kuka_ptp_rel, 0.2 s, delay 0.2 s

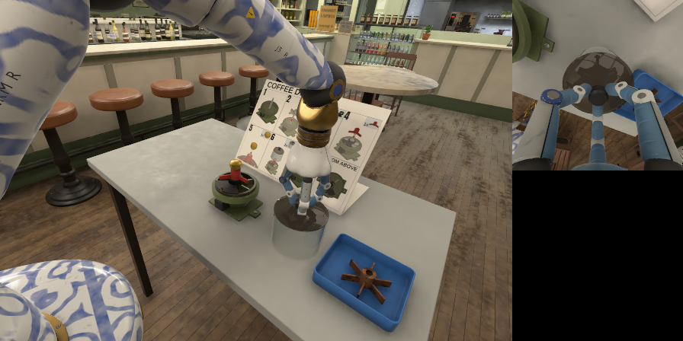R joints -9 35 -15 88 10 58 69, 575 -17 933, 1 0 -100, 20 -98 0, 24, tips 0 -19 146, 18 11 146, -17 10 146. Torso joints 507. Base. Camera 220 -279 1280, 55 65 -53, 78 -62 4

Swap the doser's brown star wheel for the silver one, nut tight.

PTP_REL {A1 -0.36, A2 -1.99, A3 -0.44, A4 -1.85, A5 -0.62, A6 3.78, A7 0.59}
GRIP(9.6)
